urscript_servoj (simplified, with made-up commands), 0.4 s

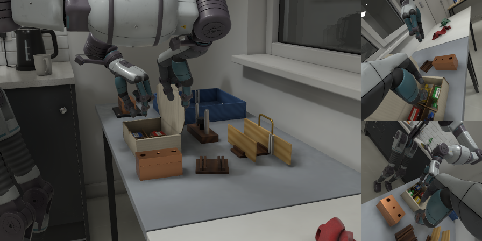R joints 77 51 -70 70 120 -97 -117, 668 -353 212, 4 21 -98, -66 74 14, 22, tips 21 28 153, 22 87 155, 8 54 93. L joints 94 15 -118 115 17 -67 100, 535 -184 133, 18 -8 -98, -86 46 -20, 9, tips 22 -37 153, 23 -79 155, 9 -55 92. Torso joints 551. Base. Camera 747 -1377 440, -7 96 -27, 100 6 -3
right: servoj([1.3408, 0.8955, -1.2261, 1.2205, 2.0982, -1.6890, -2.0361])
right: rq_move(208)
right: set_thumb([0.021, 0.028, 0.153])
right: set_index([0.022, 0.087, 0.155])
right: set_middle([0.008, 0.054, 0.093])
left: servoj([1.6452, 0.2557, -2.0524, 2.0131, 0.2996, -1.1719, 1.7437])
left: rq_move(236)
left: set_thumb([0.022, -0.037, 0.153])
left: set_index([0.023, -0.079, 0.155])
left: set_middle([0.009, -0.055, 0.092])
set_torso([0.551])
set_base([0.000, 0.000, 0.0000])

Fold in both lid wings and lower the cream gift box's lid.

right: servoj([1.3420, 0.8962, -1.2258, 1.2214, 2.0981, -1.6895, -2.0357])
right: set_thumb([0.021, 0.029, 0.153])
left: servoj([1.7507, 0.3652, -2.1405, 2.0696, 0.3598, -0.8582, 1.5515])
left: rq_move(237)
left: set_thumb([0.022, -0.038, 0.153])
set_base([0.000, 0.000, 0.0004])
